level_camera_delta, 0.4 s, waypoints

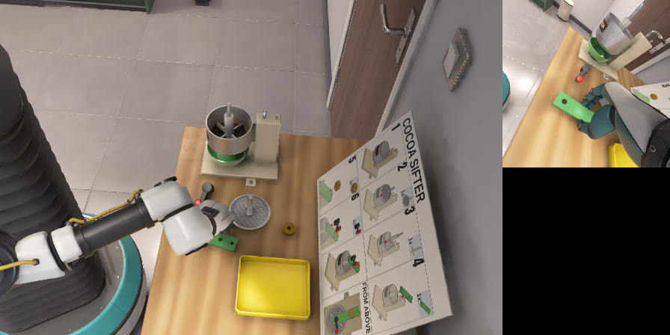R -60 910 508, 1 100 0, 33 0 95, 27, tips 15 27 124, 23 68 125, 7 69 125, -10 43 56, -22 42 51. Base. Camera 924, 3 79 61, 100 -4 0

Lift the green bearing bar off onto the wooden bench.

R500500500500500500498t500499500i500501500m500501500r500500500l501499500 B500500500
